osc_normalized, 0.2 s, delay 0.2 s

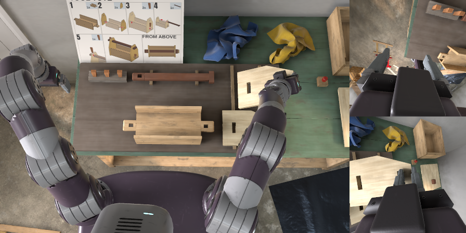R 467 -417 1061, 57 -46 -68, 0 -83 56, 22. L 431 362 1049, 0 0 -100, 0 -100 0, 94. Base. Camera -7 -58 2192, 29 1 -96, 1 -100 -1

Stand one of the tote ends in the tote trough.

[-0.102, 0.133, 0.074, -0.227, -0.006, 0.004, 1.00, 0.002, 0.001, -0.001, 0.000, 0.000, 0.000, -1.00, 0.000, 0.000, 0.000]
